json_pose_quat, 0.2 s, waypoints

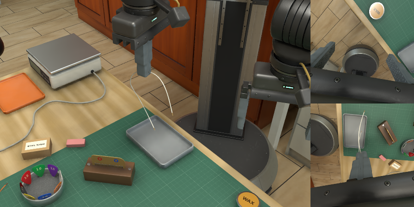R 606 -132 216, 0 -1 -100, 95 -31 0, 0. L 621 121 139, 0 0 -100, 0 -100 0, 110. Camera 1134 37 577, -75 -21 -63, -26 97 -1
{"right": {"position": [0.606, -0.132, 0.216], "rotation": [0.002, 0.808, 0.589, -0.002], "gripper": 0.000}, "left": {"position": [0.621, 0.121, 0.139], "rotation": [0.000, 1.000, 0.000, 0.000], "gripper": 0.110}}

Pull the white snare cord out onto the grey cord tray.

{"right": {"position": [0.605, -0.124, 0.217], "rotation": [0.002, 0.765, 0.644, -0.002]}, "left": {"position": [0.621, 0.121, 0.140]}}
